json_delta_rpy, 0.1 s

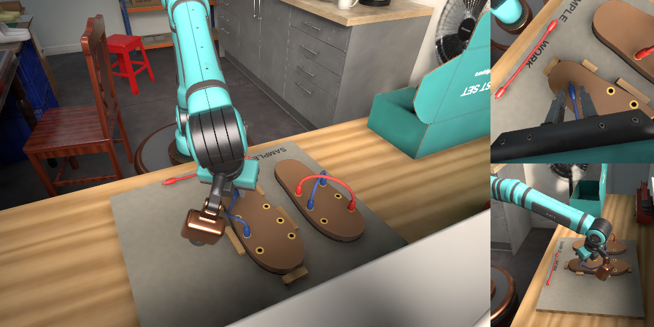R 765 15 66, -38 20 -90, 47 88 0, 26. Camera 1247 -95 533, -75 21 -62, 27 96 0

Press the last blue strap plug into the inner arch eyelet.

{"arm": {"position": {"x": 0.1, "y": 0.0, "z": -1.5}}}
